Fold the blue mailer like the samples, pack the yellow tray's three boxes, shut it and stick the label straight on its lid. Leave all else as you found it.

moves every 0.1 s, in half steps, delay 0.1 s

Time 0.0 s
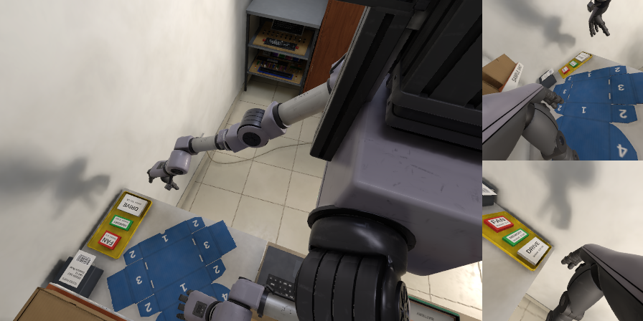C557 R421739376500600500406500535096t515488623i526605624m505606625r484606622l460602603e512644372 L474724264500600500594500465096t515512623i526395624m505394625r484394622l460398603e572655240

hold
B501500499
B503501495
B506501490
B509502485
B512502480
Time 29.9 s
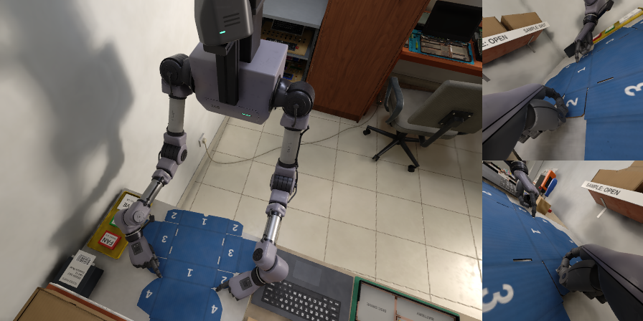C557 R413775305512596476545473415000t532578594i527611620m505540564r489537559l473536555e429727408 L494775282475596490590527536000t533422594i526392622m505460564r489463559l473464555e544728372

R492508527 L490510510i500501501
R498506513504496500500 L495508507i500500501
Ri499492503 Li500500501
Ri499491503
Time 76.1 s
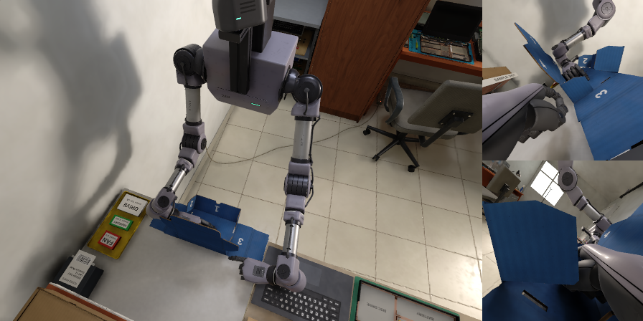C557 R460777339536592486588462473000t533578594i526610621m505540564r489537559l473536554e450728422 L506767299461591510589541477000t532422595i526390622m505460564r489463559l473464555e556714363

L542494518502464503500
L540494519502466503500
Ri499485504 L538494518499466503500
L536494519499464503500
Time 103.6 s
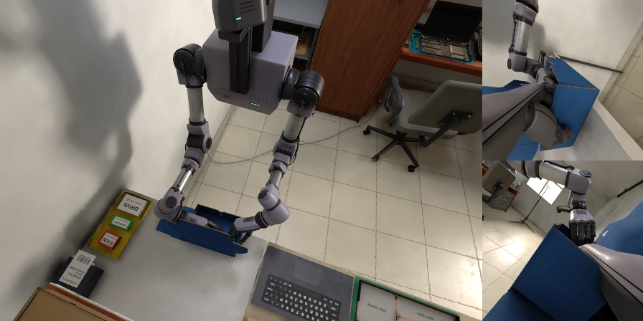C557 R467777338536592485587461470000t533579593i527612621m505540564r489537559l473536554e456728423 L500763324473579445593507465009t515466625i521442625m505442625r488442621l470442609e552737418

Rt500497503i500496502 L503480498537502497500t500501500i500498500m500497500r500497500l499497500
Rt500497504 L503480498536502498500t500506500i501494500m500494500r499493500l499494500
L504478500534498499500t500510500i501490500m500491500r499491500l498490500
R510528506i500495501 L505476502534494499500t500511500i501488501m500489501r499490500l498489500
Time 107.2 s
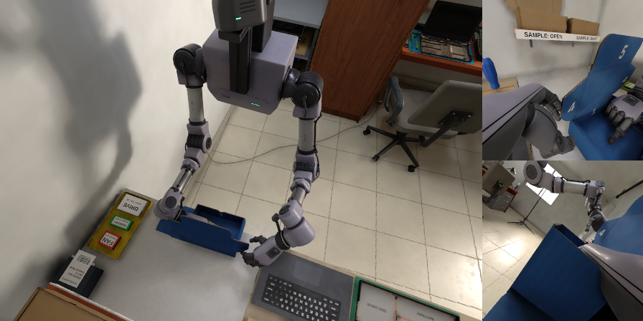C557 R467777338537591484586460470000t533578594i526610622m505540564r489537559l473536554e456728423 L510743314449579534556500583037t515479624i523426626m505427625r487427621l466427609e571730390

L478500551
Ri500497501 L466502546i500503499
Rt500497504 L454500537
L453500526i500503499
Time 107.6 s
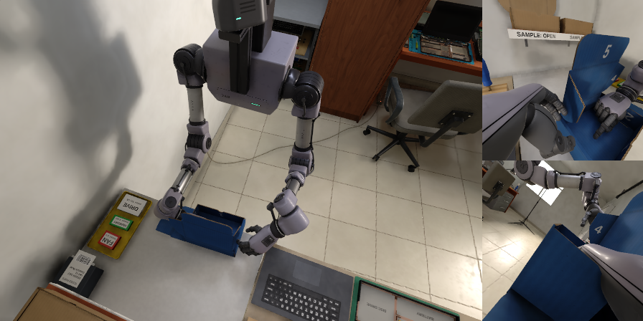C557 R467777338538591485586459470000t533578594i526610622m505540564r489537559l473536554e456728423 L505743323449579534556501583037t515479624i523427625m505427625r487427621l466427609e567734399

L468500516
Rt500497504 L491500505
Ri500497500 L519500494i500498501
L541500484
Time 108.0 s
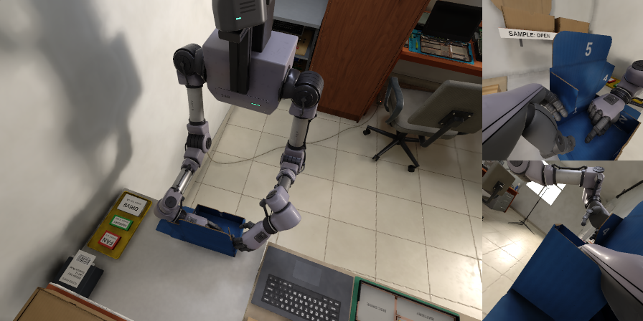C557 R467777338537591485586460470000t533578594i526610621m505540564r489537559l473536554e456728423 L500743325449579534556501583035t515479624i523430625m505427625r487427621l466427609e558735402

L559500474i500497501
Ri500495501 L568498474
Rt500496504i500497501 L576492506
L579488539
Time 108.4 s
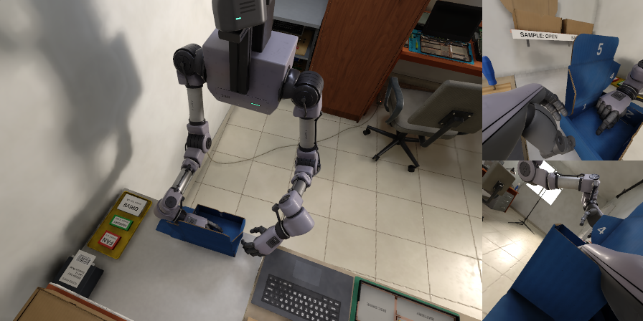C557 R467777338537592485586460470000t533578594i526610620m505540564r489537559l473536554e456728423 L512742321449579535557501582037t515479624i523427626m505427625r487427621l466427609e574732397

L554490539
Ri500497502 L521496518
hold
Ri500497502 L500500500
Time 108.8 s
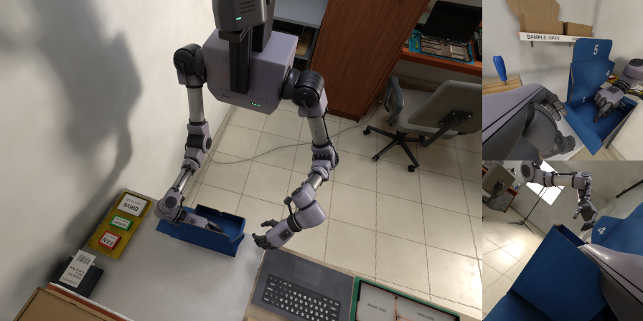C557 R467777338537592485586460470000t533578594i526610621m505540564r489537559l473536554e456728423 L520741327449579534556501583037t515479624i523427626m505427625r487427621l466427609e592727401

Rt500496505
hold
L502500499
L503498496
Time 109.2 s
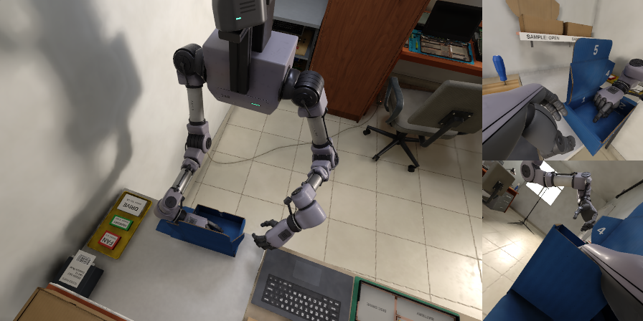C557 R467777338538591485586459470000t533578595i526609622m505540564r489537559l473536554e456728423 L520741327449579535557500583037t515479624i523427626m505427625r487427621l466427609e592727401

hold
hold
hold
Rt500496503 Lt504498500i500496500m500499500
Ri500498500 Lt529484498i502477499m500487503r500495501l500499500
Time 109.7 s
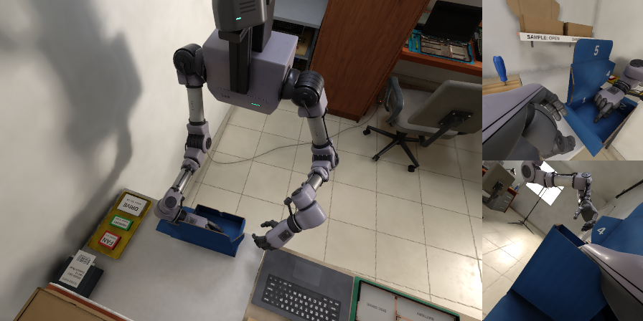C557 R467777338538591485586459470000t533578595i526609622m505540564r489537559l473536554e456728423 L520740326449579535557500582037t515479624i523427626m505427625r487427621l466427609e592727401

Lt548463485i505455491m500460501r498478502l498491499
Lt547445468i506446480m500442492r496457496l495479496
Lt519438457i505455475m500441479r495444483l492463486
Ri500497501 Lt493451464m500464481r496456480l492462479
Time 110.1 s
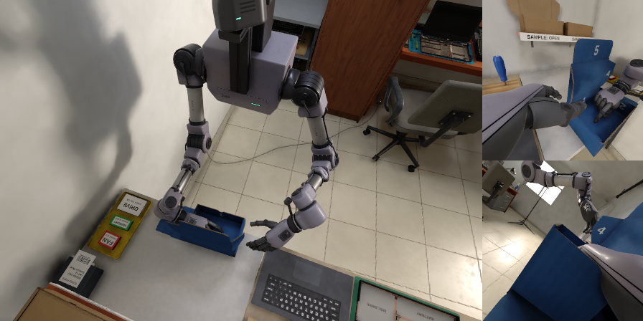C557 R467777338537591485586460470000t533578594i526610621m505540564r489537559l473536554e456728423 L520740326449579535557500583044t570436603i528376613m505378624r484395622l463412607e592727401

Li501489490l495476483
Rt500496505 Lt493493496i500500501m500497498
Ri500497502 Lt497506506i497523518m500518511r501508505l500500499
Lt493521512i494555529m500571513r504544517l505521513
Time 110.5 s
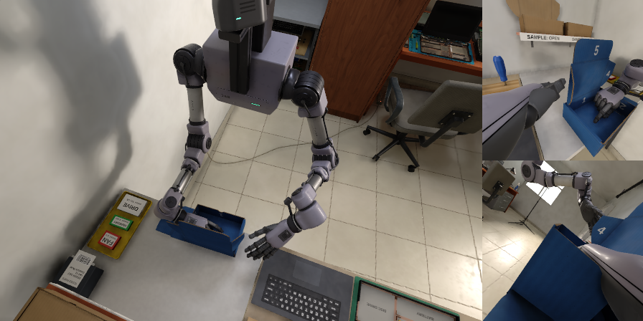C557 R467777338537591485586460470000t533578594i526610621m505540564r489537559l473536554e456728423 L520740326449579535557500583028t559400577i530360601m505354609r481361604l456381589e592727401

Lt482534510i492575522m500593484r508586498l512558511
Lt470544501i493572506m500575457r507584461l516576480
Ri500498501 Lt472537495i496543497m500535457r504552451l511557459
Lt481524496m500509479l504523462
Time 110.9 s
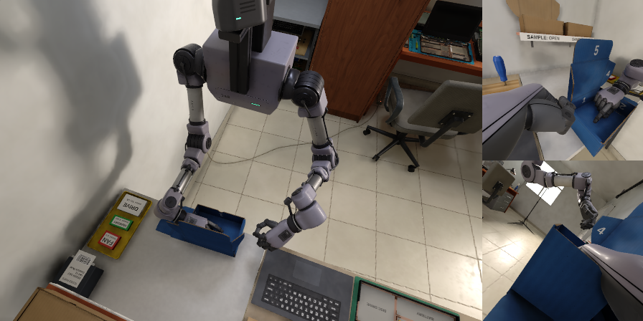C557 R467777338538591485586459470000t533578595i526610622m505540564r489537559l473536554e456728423 L520740326449579535557500583000t536439587i521442628m505452590r489455590l472453588e592727401

Ri500499500 Lt491509495i500503499m500502493r500502490
Lt493503496i500498501m500501495r500500494l500500495
R507520505t499496504 L498500508496506497500t494502496i500497501m500500496r500500495
R504504503i500498500 L490500519485516494500t498501498r500500496
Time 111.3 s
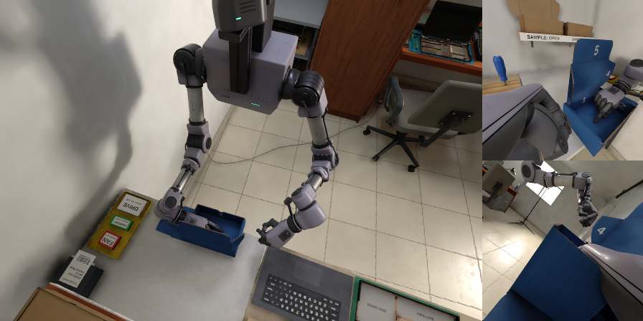C557 R467777338537591485586460470000t533578595i526610621m505540564r489537559l473536554e456728423 L520740326449579535557500582000t524455584i520452625m505456576r489460569l473463560e592727401

R502480503508496486500 L484502529477524492500
R501452506506500490500 L482504533476528490500t499500498
R498434508501504490500t501502498i500502500 L479502532476528490500
R493434513500508491500t501503497 L478502531476528493500t499499498
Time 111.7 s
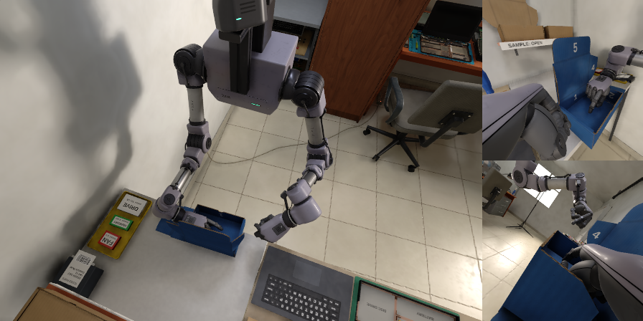C557 R468770339541590487585457468000t532574598i526608622m505540564r489537559l473536554e455729423 L517741332460586530570508571000t523457582i520454624m505456574r489460566l473463560e587730403

R483444523499512498500t501503496 L474504528476528495500t499499499
R471448534499520507500 L473506526477530497500
R461458545501528511500 L471504521478532498500t499499500
R454468549501530506500 L469506518478532498500
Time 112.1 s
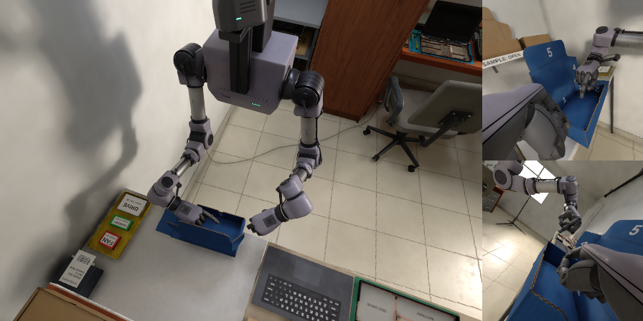C557 R463758344538591481581458459000t533577595i526610622m505540564r489537559l473536554e457732430 L512742337468592522583516553000t522456581i520454624m505456574r489460566l473463560e577734407

R450474546498530501500 L467506514479532500500
R450480542497530495500 L464506513479532500500
R458484531496528493500 L463506512480532502500
R462488519495528496500 L460510511481532504500
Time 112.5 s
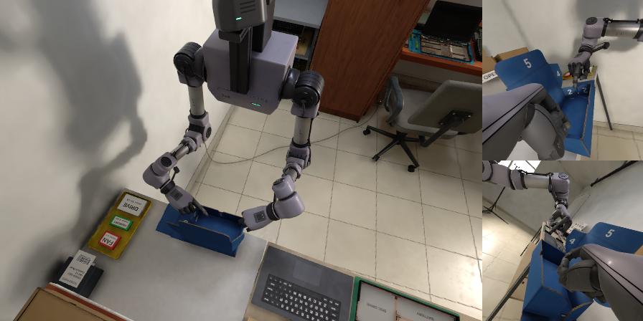C557 R453753353533590473570457443000t533577594i526610622m505540564r489537559l473536554e453736446 L506743340473595514593522529000t521456581i520454624m505456574r489460566l473463560e565736408

R466490505496528497500 L457512506484532504500
R469494497496530497500 L452514499482532505500
R470496491496530497500 L447516495483532507500
R472496491496530497500 L442518494484532509500
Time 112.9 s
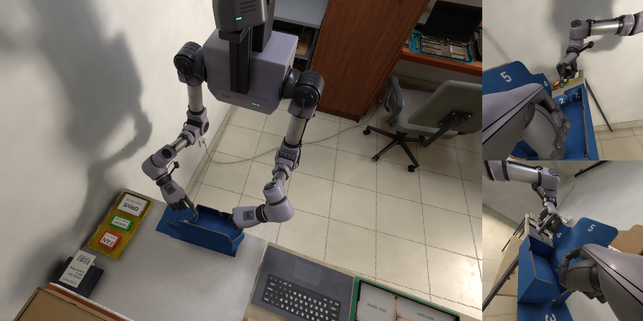C557 R446750353528589464556454431000t533577594i526610622m505540564r489537559l473536554e450737455 L496746340472596509596528504000t521456581i520454624m505456574r489460566l473463560e553736407

R474494490497528499500 L449528494487528510500
R473494488497530499500 L457544497490522508500
R474496490497530499500 L472564499495514503500
R475496489497530499500 L483584503
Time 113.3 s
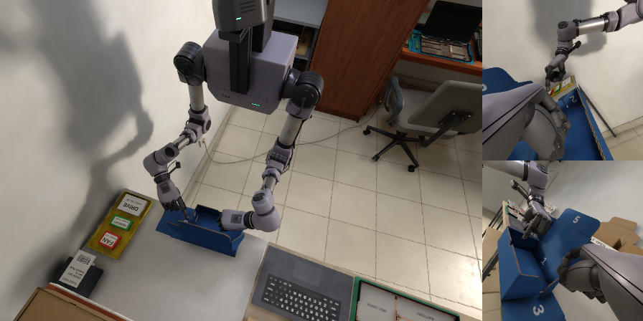C557 R440749350521588457540452421000t533577594i526610622m505540564r489537559l473536554e452737458 L486753339468595507593533484000t521456581i520454624m505456574r489460566l473463560e543734404

R477494488497528499500 L490582503
R476494486497530499500 L497566502
R478496480497524499500 L498542501
R481498470 L501530502
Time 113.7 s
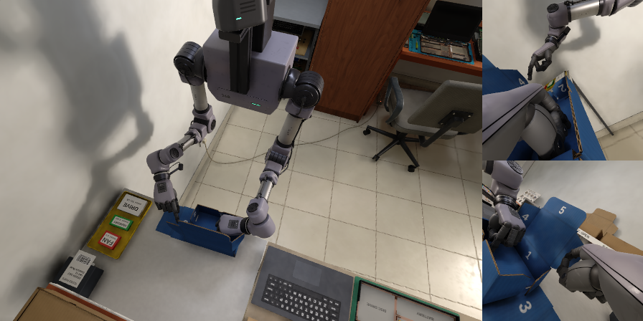C557 R434748347513587452522450416000t533577594i526610622m505540564r489537559l473536554e458737459 L484768340468595507593532482000t521456581i520454624m505456574r489460566l473463560e542734406

R482500460 L501520502
R483500457
R487500468 Li500498501
hold
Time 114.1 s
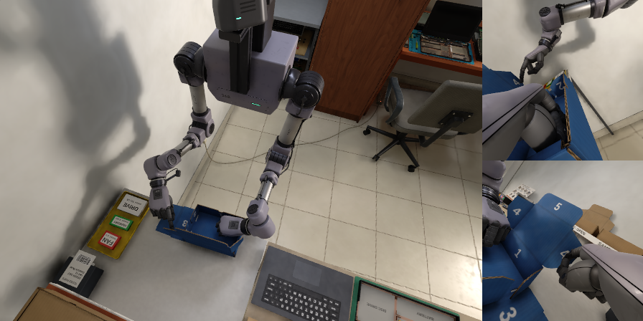C557 R431748339512587452520450416000t533577594i526610622m505540564r489537559l473536554e456737452 L484769340468594507593533482000t521456581i520454624m505456574r489460566l473463560e542734406

R501500513i500501499
R513502548
R516508578497500499500
R512518592495498498500
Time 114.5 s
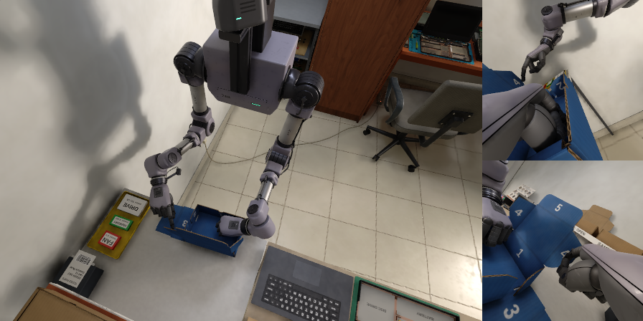C557 R432748344511587451520450416000t533577594i526610621m505540564r489537559l473536554e457737454 L484769340468594507593533482000t521456581i520453624m505456574r489460566l473463560e542734406

R502528593493496499500
R498532591492494498500
R499536585489492497500
R502544574485488494500
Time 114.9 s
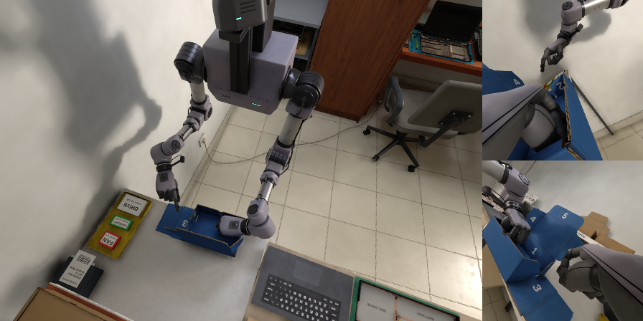C557 R433753363514584447522445419000t533578594i526610621m505540564r489537559l473536554e452735478 L484769340468594507593533482000t521456581i520453624m505456574r489460566l473463560e542734406

R503550558482484492500
R501554547481480490500 Li500498501
R502556540479480491500
R503556537478478489500
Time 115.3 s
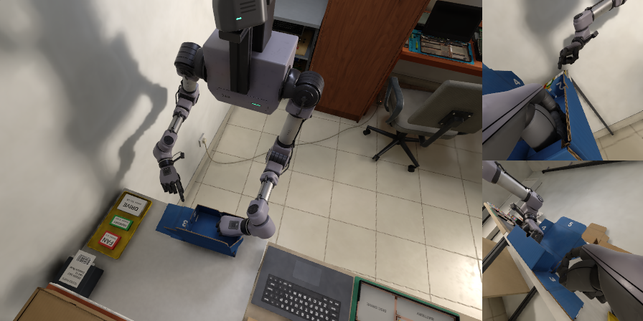C557 R434764375525575439528434430000t533578594i526610621m505540564r489537559l473536554e436727496 L484769340468594507593533482000t521456581i520453624m505456574r489460566l473463560e542734406

R503544530481482490500
R500520516488490495500
hold
hold
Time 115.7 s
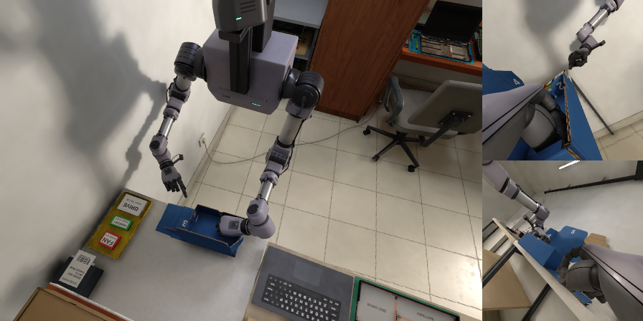C557 R434771379533567434531426440000t533578594i526610621m505540564r489537559l473536554e425724496 L484769340468594507593533482000t521456581i520453624m505456574r489460566l473463560e542734406

hold
hold
Li500497501
hold
R500500500
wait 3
R504522500488506495500
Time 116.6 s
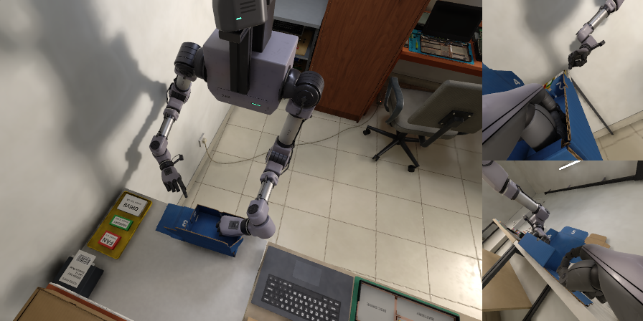C557 R435771379534567434531426440000t533578594i526610621m505540564r489537559l473536554e425724496 L484769340468594507593533482000t521456581i520453624m505456574r489460566l473463560e542734406

R510544497476512490500
R514556497470516487500
R513554495470516487500
R510554494471516489500
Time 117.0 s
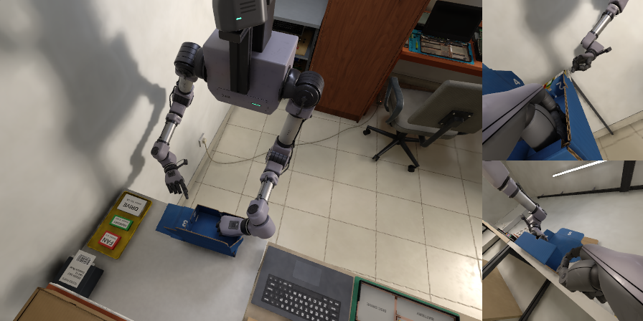C557 R436777378533556424522417449000t533578594i526610621m505540564r489537559l473536554e430728491 L484769340468594507593533482000t521456581i520453625m505456574r489460566l473463560e542734406

R508552489475514491500
R505556481478510494500
R501554472486504496500 Li500497501
R494538464494500497500
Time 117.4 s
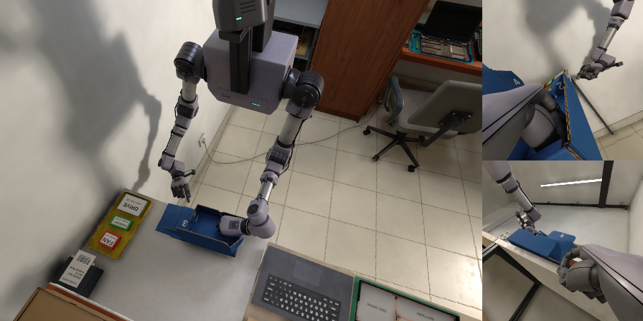C557 R438788375528537411511407465000t533578594i526610621m505540564r489537559l473536554e436734476 L484769340468594507593533482000t521456581i520453625m505456574r489460566l473463560e542734406

R490516462
R490486474505500502500
R492464490509498504500
R493456504515492506500 L499514503
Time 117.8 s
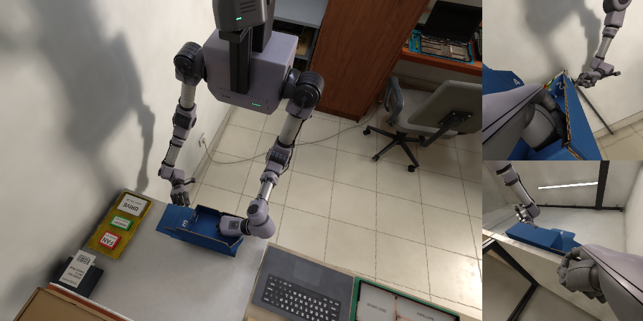C557 R437791367528534410510406467000t533578594i526610621m505540564r489537559l473536554e434735464 L484769340468594507593533482000t521456581i520453625m505456574r489460566l473463560e542734406

R493454504520486507500
R494454501523482508500i500501500 Li500498500
R495458498524480510500
R495462496524480510500 Li500497501
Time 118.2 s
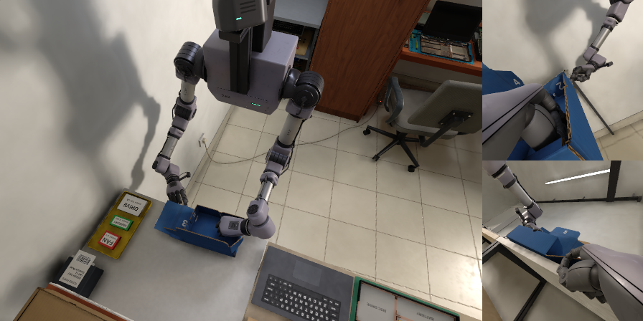C557 R436782368533547419519412456000t533578594i526606622m505540564r489537559l473536554e433733477 L484769339468594507593533482000t521456581i520453625m505456574r489460566l473463560e542734406

R497462490524478510500i501506498 Li500497501
R501464486523478512500
R505462481524476514500i501507498 Li500496501
R509464479522476515500i501508497
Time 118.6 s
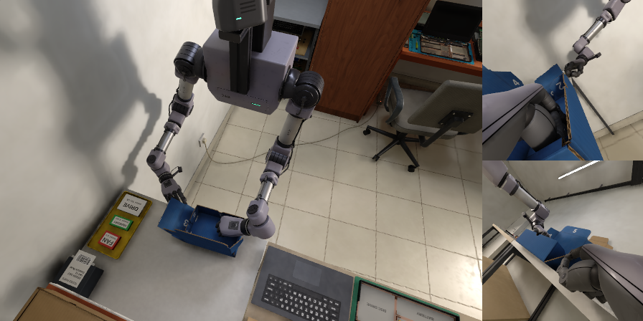C557 R436775367540563434534423446000t533578594i526606623m505540564r489537559l473536554e429731480 L484769339468594507593533482000t521456581i520453624m505456574r489460566l473463560e542734406

R511468475521476513500 Li500495501
R514470472519476514500i501507497
R516474471519478514500
R513484482513486511500 Li501494501
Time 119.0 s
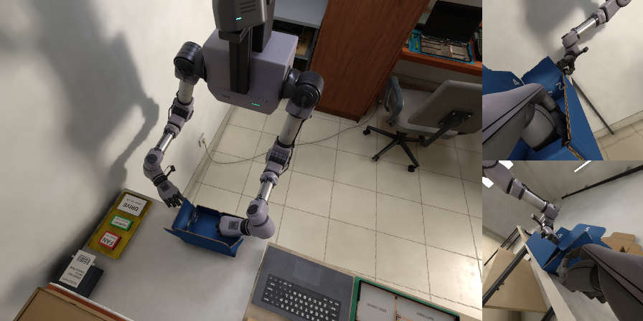C557 R438769362543576451551435443000t533578594i526610621m505540564r489537559l473536554e430733472 L484770339468594506593533482000t521456581i520453624m505456574r489460566l473463560e542734406

R504498495504496503500 Li501493501
R497514515493508492500
R491526530486520487500i500503499 Li501492502
R486532540487528489500i500501500 Li501492502
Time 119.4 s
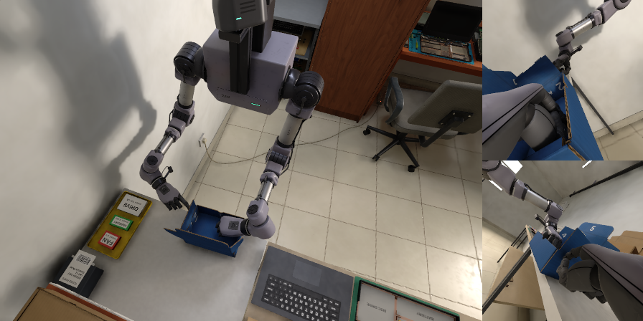C557 R439767360542579455554438443000t533578594i527613620m505540564r489537559l473536554e431734469 L484770339468594507593533482000t521456581i520453625m505456574r489460566l473463560e542734406

R484532541492532493500
R487530539496534497500 Li501491502
R486526537504534503500 Li501491502
R470506533514524508500
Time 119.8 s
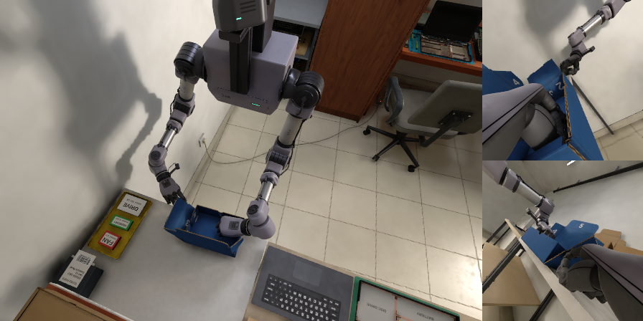C557 R436773367535573442537432437000t533578594i527614620m505540564r489537559l473536554e432731483 L484770339468594507593533482000t521456581i520452625m505456574r489460566l473463560e542734406

R453484526522514511500i500497501 Li501491502
R440468515527508512500i500496501 L497512506500500500500i501491502
R439464509527510512500 Li501491502
R438458500527512512500
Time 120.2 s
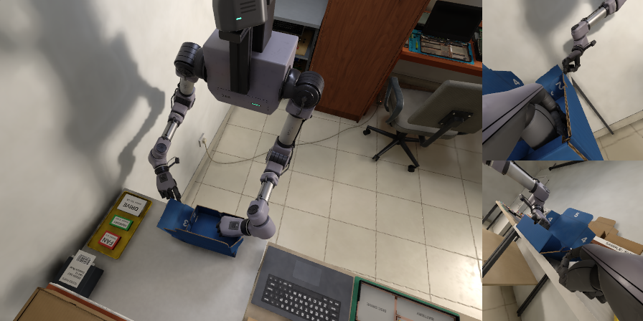C557 R427772373523582448533443424000t533578594i527611621m505540564r489537559l473536554e430728490 L484770339468594506593533482000t521456581i520452625m505456574r489460566l473463560e542734406

R442460495526512510500 Li501490502
R460472495517510506500
R485490497
L500512504i501493501
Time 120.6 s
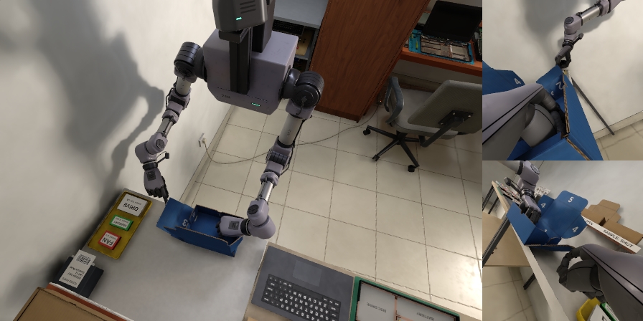C557 R415765372514591461530459414000t533578594i526610621m505540564r489537559l473536554e425727488 L484770339467594506593533482000t521455581i521449626m505456574r489460566l473463560e543734406

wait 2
Li500495501
Li500496501
R500502504
Li500497500
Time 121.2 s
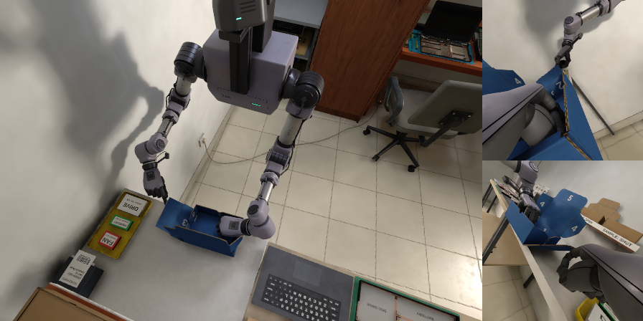C557 R415765372513591461529459414000t533578594i526610621m505540564r489537559l473536554e425727488 L484770339467594506593533482000t521455581i521448626m505456574r489460566l473463560e543734406

hold
Li500498500
hold
Rt500499502
Rt499485515i500499501m500498511r500499505l500499501
Rt493456530i500497502m500510540r501499526l501496515
